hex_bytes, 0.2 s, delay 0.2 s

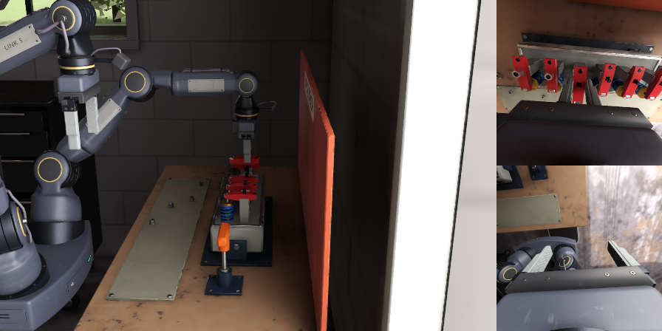R -322 301 1105, 0 100 0, -4 0 -100, 110. L -5 529 1672, 0 100 0, -4 0 -100, 22. Base. Camera 738, 0 32 95, 100 1 0

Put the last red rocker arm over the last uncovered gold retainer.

8008008008008008000007F67F5827800800800FFF800800800
